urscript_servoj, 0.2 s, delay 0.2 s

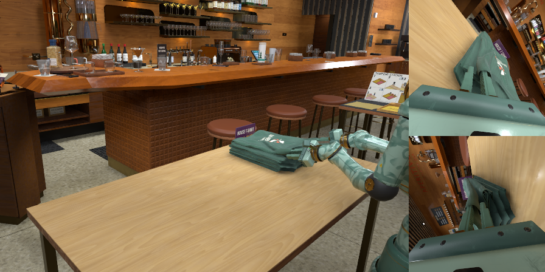R joints 1 -4 -9 101 -5 -28 100, 542 -155 103, 95 8 -29, -28 -11 -95, 16. L joints 12 7 -36 95 -29 -48 106, 544 82 98, 95 -6 -32, 15 -80 58, 17. Torso joints 387. Base. Camera -169 1308 597, 69 -66 -30, -69 -72 3
servoj([0.0139, -0.0696, -0.1598, 1.7607, -0.0948, -0.4930, 1.7539]) # right
rq_move(217) # right
servoj([0.2074, 0.1255, -0.6324, 1.6611, -0.5125, -0.8408, 1.8539]) # left
rq_move(217) # left
set_torso([0.387])
set_base([0.000, 0.000, 0.0000])

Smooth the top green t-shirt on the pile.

servoj([-0.0663, -0.0650, -0.1652, 1.8531, -0.0894, -0.5066, 1.7470]) # right
servoj([0.1460, 0.1503, -0.6478, 1.7554, -0.5158, -0.8847, 1.8607]) # left
